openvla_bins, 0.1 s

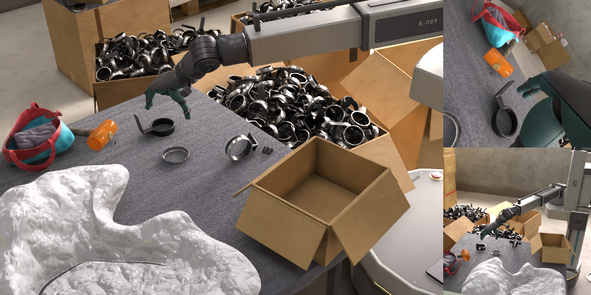R -143 -101 1501, 2 69 72, -93 -26 27, 93, tips 15 -10 122, 23 103 119, 6 105 123, -9 32 79, -18 33 71. Camera 1521, -4 -81 -59

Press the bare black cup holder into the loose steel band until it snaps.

126 124 137 123 141 140 255 128 128 128 128 128 128 128 128 128 128 128 128 128 128 128
